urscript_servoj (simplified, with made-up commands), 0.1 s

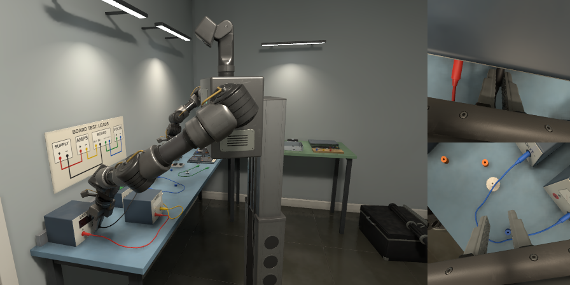R joints 47 95 -85 119 -37 -6 62, 314 -501 162, 24 23 -94, 70 -71 0, 30. L joints 54 -8 -76 45 -45 -41 90, 604 -71 39, 35 -16 -92, -40 -91 0, 11. Torso joints 880. Base. Camera 237 983 630, -13 -97 -22, -99 14 -1
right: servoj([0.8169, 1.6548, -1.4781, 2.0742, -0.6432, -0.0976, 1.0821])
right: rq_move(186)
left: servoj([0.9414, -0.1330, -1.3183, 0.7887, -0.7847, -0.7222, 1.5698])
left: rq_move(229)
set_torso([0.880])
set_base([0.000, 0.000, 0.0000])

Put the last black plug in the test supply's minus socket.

right: servoj([0.8167, 1.6540, -1.4786, 2.0727, -0.6428, -0.0972, 1.0815])
left: servoj([0.9356, -0.1245, -1.3325, 0.8092, -0.7564, -0.7267, 1.5664])
left: rq_move(185)
